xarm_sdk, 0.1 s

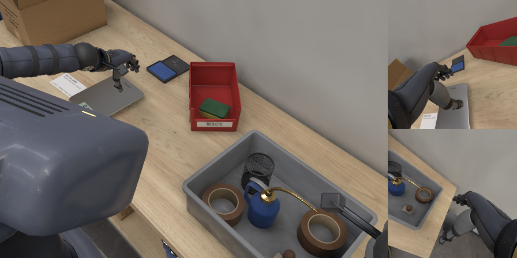R 461 -232 320, 0 0 -100, 100 0 0, 96, tips 15 -12 123, 21 106 124, 4 106 125, -13 107 122, -28 104 102. L 545 583 156, 20 6 -98, -92 -32 -21, 73, tips 15 -3 124, 21 -91 126, 4 -91 125, -13 -91 122, -28 -92 108. Camera 59 -197 903, 48 48 -74, 72 -69 3
right.set_servo_cartesian([460.7, -232.5, 319.7, -180.0, 0.0, 90.0])
right.set_gripper_position(850)
right.move_thumb(15.0, -12.0, 123.1)
right.move_index(21.1, 105.6, 124.2)
right.move_middle(3.9, 106.3, 125.3)
right.move_ring(-12.5, 106.7, 121.6)
right.move_little(-28.1, 104.3, 102.2)
left.set_servo_cartesian([544.6, 583.4, 155.6, -167.8, -0.3, -71.1])
left.set_gripper_position(643)
left.move_thumb(14.9, -3.2, 124.4)
left.move_index(20.9, -90.8, 125.5)
left.move_middle(3.8, -90.8, 125.3)
left.move_ring(-12.7, -90.7, 121.7)
left.move_little(-27.6, -92.1, 107.9)

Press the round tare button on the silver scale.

right.set_servo_cartesian([460.8, -232.6, 319.7, -180.0, 0.0, 90.0])
left.set_servo_cartesian([507.4, 617.2, 137.5, -166.5, -0.3, -71.2])
left.set_gripper_position(642)
left.move_thumb(14.7, -2.8, 124.3)
left.move_index(20.9, -90.7, 125.2)
left.move_middle(3.8, -91.1, 125.3)
left.move_ring(-12.4, -91.5, 121.4)
left.move_little(-27.5, -91.4, 108.1)
